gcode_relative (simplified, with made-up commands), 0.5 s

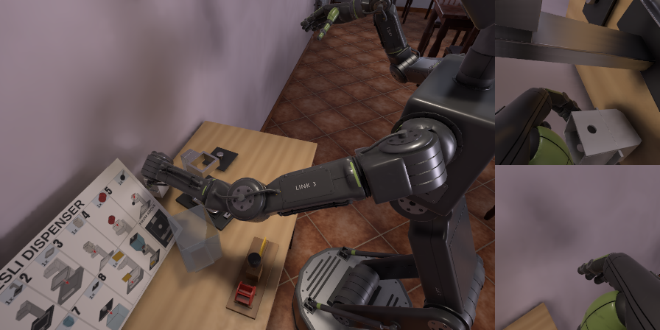R 529 -231 434, 43 65 -63, 86 -51 6, 96, tips 15 -12 123, 21 106 124, 4 106 125, -13 107 122, -28 104 102. L 699 400 83, 55 25 -80, -42 91 0, 69, tips 15 -4 125, 24 -89 125, 6 -88 125, -10 -40 66, -21 -39 59. Base. Camera 21 689 762, 48 -54 -69, -75 -66 -1

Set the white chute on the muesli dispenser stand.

T2 G91 G1 X-0.9 Y-1.2 Z1.5 A0.0 B0.0 C0.0 S42.8
T2 M100 (thumb) 0.1 -6.2 0.0
T2 M100 (index) 0.0 8.8 0.0
T2 M100 (middle) -0.1 8.5 0.1
